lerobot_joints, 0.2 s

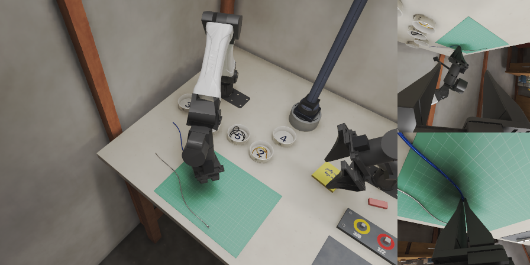R joints 27 21 104 37 80 -26, 404 -117 13, 21 29 -94, -81 58 0, 4. L joints 15 -38 131 47 56 -34, 259 170 159, 37 -68 -63, 88 48 1, 75. Camera 777 185 831, -47 -40 -78, -65 76 -1
{"right_j1.pos": 26.6, "right_j2.pos": 20.9, "right_j3.pos": 104.1, "right_j4.pos": 36.6, "right_j5.pos": 80.4, "right_j6.pos": -26.3, "right_grip.pos": 5, "left_j1.pos": 14.8, "left_j2.pos": -38.1, "left_j3.pos": 131.2, "left_j4.pos": 46.5, "left_j5.pos": 55.9, "left_j6.pos": -34.0, "left_grip.pos": 100}

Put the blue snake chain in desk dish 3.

{"right_j1.pos": 25.8, "right_j2.pos": 19.0, "right_j3.pos": 105.6, "right_j4.pos": 37.4, "right_j5.pos": 80.9, "right_j6.pos": -24.1, "right_grip.pos": 0, "left_j1.pos": 14.8, "left_j2.pos": -38.1, "left_j3.pos": 131.2, "left_j4.pos": 46.5, "left_j5.pos": 55.9, "left_j6.pos": -34.0, "left_grip.pos": 100}
